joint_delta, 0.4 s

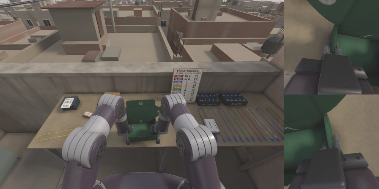R joints -11 50 31 96 8 -30 -1, 504 -116 24, 54 4 -84, 7 -100 0, 14. L joints -15 44 37 96 20 -30 -1, 492 109 40, 55 3 -83, 7 -100 1, 13. Torso joints 784. Base. Camera 18 -3 845, 72 -1 -69, -1 -100 0

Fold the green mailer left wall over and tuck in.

R504515512492491464503496 L509521502484495498496487 T498 B500500500
